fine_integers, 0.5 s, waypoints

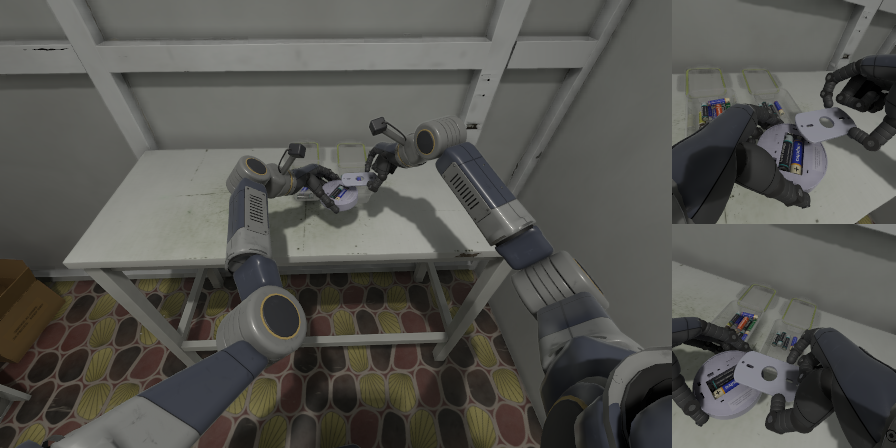R 672 -192 144, 6 43 -90, 99 -15 0, 27, tips 17 18 107, 17 76 108, 6 45 63, -10 42 56, -22 41 52. L 669 -113 112, -18 -72 -67, -97 23 1, 89, tips 15 4 125, 21 -101 124, 4 -99 125, -12 -91 121, -27 -92 108. Camera 114 -16 596, 68 -12 -72, -17 -98 0
67185,-19229,14378,-21252,-18369,-4867,2707,1672,1823,10724,1671,7585,10815,617,4476,6260,-1001,4241,5633,-2170,4129,5159,66890,-11258,11167,14947,-18848,6497,8926,1522,420,12524,2052,-10065,12432,402,-9947,12532,-1249,-9068,12134,-2725,-9178,10772

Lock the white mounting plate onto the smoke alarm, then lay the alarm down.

67096,-13805,13520,-18800,-20393,-4369,1202,1667,2798,10410,1779,6564,10487,617,4478,6252,-1010,4259,5591,-2129,4131,5168,66892,-11241,11184,14948,-18843,6500,7442,1639,-3314,12630,1970,-7323,12590,490,-8433,12523,-1244,-9051,12134,-2716,-9183,10769
